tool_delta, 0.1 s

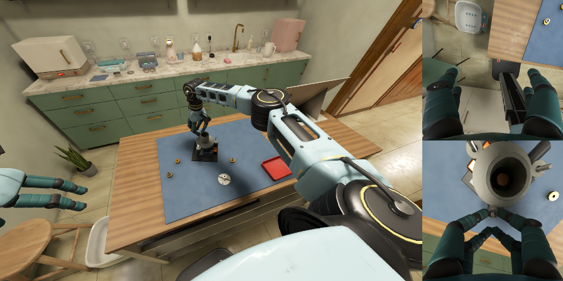R -65 483 527, 0 100 0, -74 0 -67, 12, tips 19 -13 131, 19 15 131, -19 5 132, -19 -7 132. L -329 292 81, 0 100 0, 88 0 47, 112, tips 19 66 131, 19 -66 131, -19 -66 131, -19 66 131. Base. Head -28 47. Camera 587, 0 73 69, 100 0 0

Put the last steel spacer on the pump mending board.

R500500481500500501488t500504499i500492497m500490496r500510496 L500500500 B500500500 E501500
